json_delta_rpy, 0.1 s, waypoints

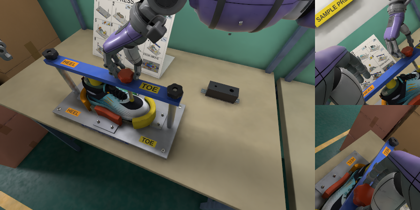R 459 85 222, 0 0 -100, 23 97 0, 39, tips 15 20 125, 21 75 126, 4 73 125, -12 68 121. L 370 310 317, 28 -19 -94, -77 54 -34, 55, tips 15 -12 125, 21 -82 126, 4 -82 125, -13 -82 122. Base. Head 0 54. Camera 162 0 492, 58 0 -81, 0 -100 0

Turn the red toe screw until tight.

{"right": {"position": {"x": 0.5, "y": 0.2, "z": 0.3}, "rotation": {"roll": 0.0, "pitch": -0.1, "yaw": -33.3}, "grip": 0.24, "thumb": {"thumb_x": 4.2, "thumb_y": 43.1, "thumb_z": -18.3}, "index": {"index_x": -1.6, "index_y": -29.0, "index_z": -9.0}, "middle": {"middle_x": 0.1, "middle_y": -15.0, "middle_z": -5.1}, "ring": {"ring_x": 0.2, "ring_y": -0.6, "ring_z": 0.0}}, "left": {"position": {"x": 0.8, "y": -0.2, "z": 0.0}, "rotation": {"roll": 0.1, "pitch": 0.1, "yaw": -0.2}, "thumb": {"thumb_x": 0.2, "thumb_y": 0.0, "thumb_z": 0.0}, "index": {"index_x": -0.5, "index_y": -0.6, "index_z": 0.0}, "middle": {"middle_x": 0.1, "middle_y": -0.7, "middle_z": 0.0}, "ring": {"ring_x": 0.0, "ring_y": -0.2, "ring_z": 0.0}}, "base": {"forward": 0.0, "left": -0.3, "turn_left": -0.1}, "head": {"pan": 0.5, "tilt": -0.3}}
